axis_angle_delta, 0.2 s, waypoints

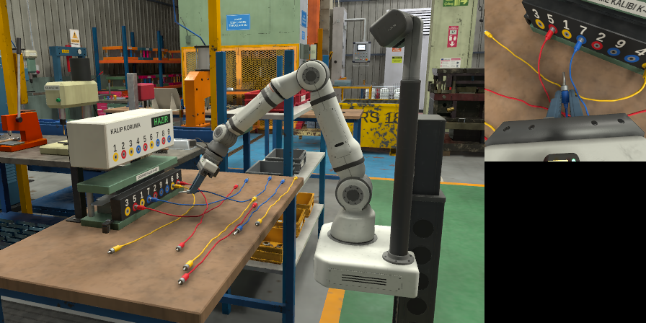R 618 37 950, 48 26 -84, 47 -88 -1, 14. Base. Camera 54 1419 1381, 26 -94 -22, -96 -26 -1

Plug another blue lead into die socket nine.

position: 3.5 -3.3 -0.4; rotation: 0.00 -0.02 -1.00 17.6; gripper: 0.0
base: 0.0 0.0 0.0
